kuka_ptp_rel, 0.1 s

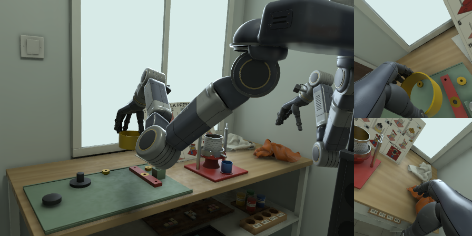R joints 36 27 -2 120 23 -113 -19, 416 -347 222, 0 0 -100, 100 0 0, 96, tips 15 -12 123, 21 106 124, 4 106 125, -13 107 122, -28 104 102. L joints 44 50 -49 89 21 -88 31, 583 313 194, 0 1 -100, -95 -33 0, 93, tips 15 7 125, 22 -101 126, 4 -100 126, -13 -95 121, -27 -93 108. Torso joints 574. Base. Camera -409 696 452, 85 -49 -18, -49 -87 6

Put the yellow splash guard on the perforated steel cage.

L: PTP_REL {A1 -3.16, A2 0.87, A3 0.05, A4 0.71, A5 -0.74, A6 -2.20, A7 2.58}
L: GRIP(77.8)
